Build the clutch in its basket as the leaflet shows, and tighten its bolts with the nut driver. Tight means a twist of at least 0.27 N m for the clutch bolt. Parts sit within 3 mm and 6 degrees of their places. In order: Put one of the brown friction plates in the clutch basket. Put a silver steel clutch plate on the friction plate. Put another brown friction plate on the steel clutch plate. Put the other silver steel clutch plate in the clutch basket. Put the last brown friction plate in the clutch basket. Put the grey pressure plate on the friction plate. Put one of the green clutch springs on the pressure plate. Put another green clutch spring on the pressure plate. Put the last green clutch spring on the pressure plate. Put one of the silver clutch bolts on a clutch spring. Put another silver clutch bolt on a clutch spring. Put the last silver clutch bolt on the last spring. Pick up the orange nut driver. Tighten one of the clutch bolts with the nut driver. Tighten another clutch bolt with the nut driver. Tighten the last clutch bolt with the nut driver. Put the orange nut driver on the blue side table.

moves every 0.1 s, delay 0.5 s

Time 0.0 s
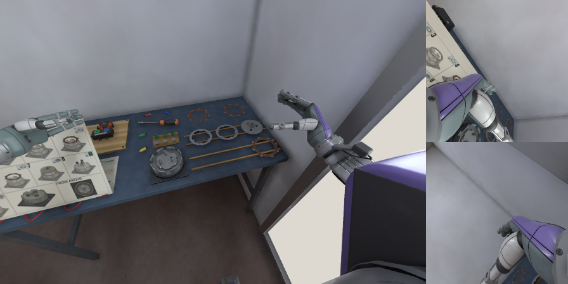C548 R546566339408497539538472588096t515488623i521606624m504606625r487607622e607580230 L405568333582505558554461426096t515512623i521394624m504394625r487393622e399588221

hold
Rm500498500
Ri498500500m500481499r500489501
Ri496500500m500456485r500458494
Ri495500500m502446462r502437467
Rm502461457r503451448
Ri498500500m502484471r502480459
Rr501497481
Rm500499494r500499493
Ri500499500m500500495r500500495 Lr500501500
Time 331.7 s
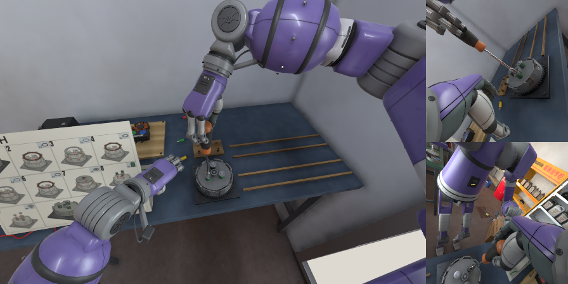C548 R497569317501600500428501430021t507529623i523562624m508568625r490543556e580524309 L467612311492591541442529424070t515496625i521411625m504411625r488410622e416599216

hold
hold
Rt517527490i498492497
R500500500500504500500
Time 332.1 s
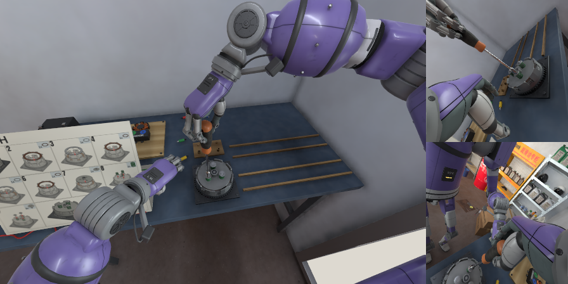C548 R497569317500600500418500442021t507529623i524561624m507568625r490543556e583524308 L467612311492591541442529424070t515496625i521411625m504411625r488410622e416599216

R500500500500509500500t518528489i497491497m498482493
R500500500500512500500t517530488i497489496m498481492
R500500501500514500500t518531487
R500500501500511500500e508493495
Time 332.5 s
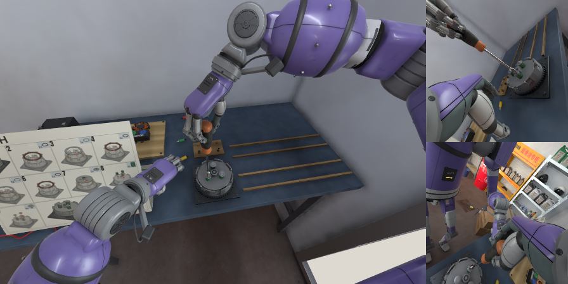C548 R497569317500600500418500442022t509528624i524562624m507568625r490543556e583524308 L467612311492591541442529424070t515496625i521411625m504411625r488410622e416600216

hold
Rt519532487
R500500501500502500500
hold
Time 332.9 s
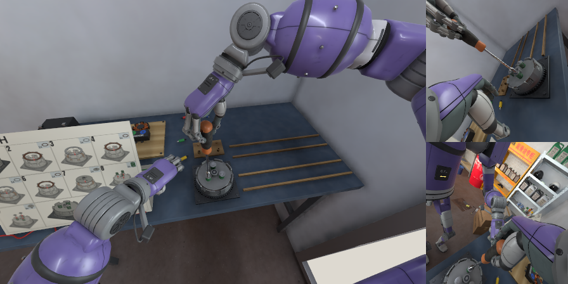C548 R497569317500600500413500451022t510528624i523562624m507568625r490543556e585524306 L467612311492591541442529424070t515496625i521411625m504411625r488410622e416600216

R500500500500506500500t520531486m498480491
R500500500500513500500
R500500501500519500500
R500500500500522500500
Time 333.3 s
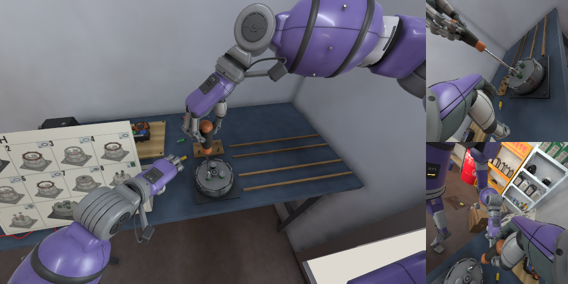C548 R497569317500600500410499457022t510529624i523562624m507568625r490543556e586522305 L467612311492591541442529424070t515496625i521411625m504411625r488410622e416599216

R500499500500518500500t520533486i498488496m497479491
Rt520534485i498487496
hold
Ri498488496
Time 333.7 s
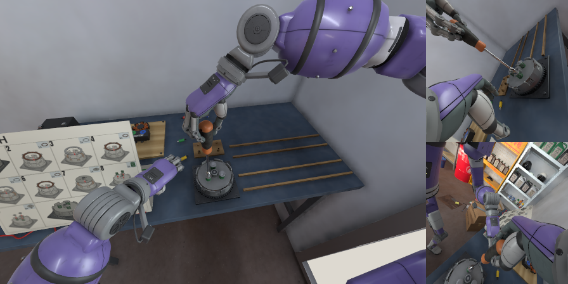C548 R497569317500600499405500470022t510528624i523562624m508568625r490543556e589521304 L467612311492591541442529424070t515496625i521411625m504411625r488410622e416600216

Rt520532486m499480491
R500500501501500500500t511517495i499494498m499490496
R500500501501495500500t499500500i499500500m499500500
R500500501500491499500t500499500i500501500m499501500
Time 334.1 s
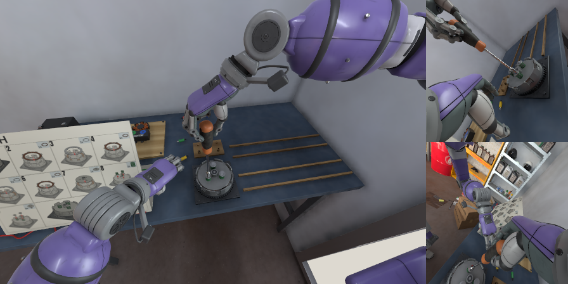C548 R497569317500600499401499483022t510528624i523562625m507568625r490543556e591520302 L467612311492591541442529424070t515496625i521411625m504411625r488410622e416599216

R500500501500490499500t501499500i500502500m500501500
R500500500500490500500t502499500i500502500m500502500
R501500500500490500500t501498500i500503500m500503500
R501500499502492501500t503491500i500510500m500508500r500499504
R500500498507495503500t504491500i500511500r500499505
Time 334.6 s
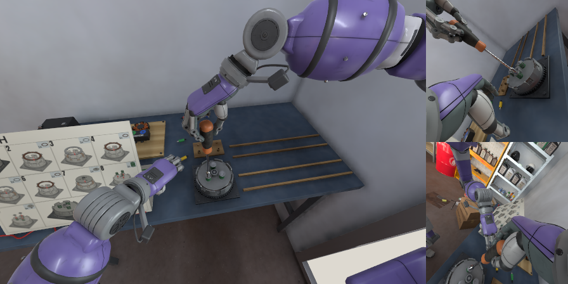C548 R497569317500600500403500475025t508526624i523563625m507569625r490543556e590521303 L467612311492591541442529424070t515496625i521411625m504411625r488410622e416599216

R501500498511498504500t504494501m500504500r500499505e510495493
R502500497514500506500m499500500r500499505
R502501497516500507500r500499505
R502501497517499507500t501501500m500499500r500499504
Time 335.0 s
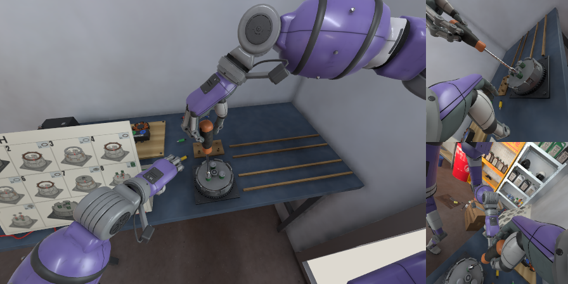C548 R497569317499600501407500462033t510523624i524568625m507574625r490543557e588522305 L467612311492591541442529424070t515496625i521411625m504411625r488410622e416599216

R501500498514499506500
hold
hold
R500500500500500500500
